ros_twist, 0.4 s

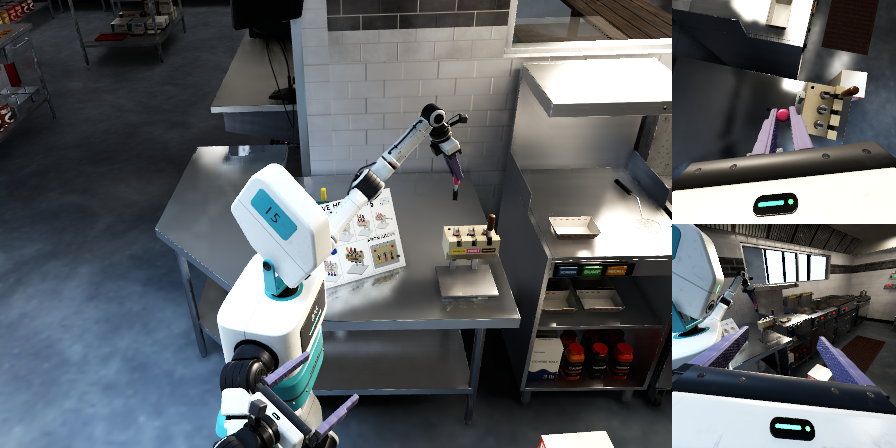R 274 -287 443, 43 90 -7, 87 -43 -23, 128. L 435 720 392, 33 23 -91, 58 -81 0, 20. Base. Camera 548 -1067 1397, -24 79 -56, 96 27 -4

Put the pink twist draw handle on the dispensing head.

right_twist: {linear: {x: 0.000, y: 0.000, z: 0.000}, angular: {x: 0.00, y: 0.00, z: 0.00}}
right_gripper: {position: 0.128}
left_twist: {linear: {x: 0.040, y: -0.068, z: -0.019}, angular: {x: 0.00, y: 0.00, z: 0.10}}
left_gripper: {position: 0.000}
cmd_vel: {linear: {x: 0.001, y: 0.000}, angular: {z: 0.001}}
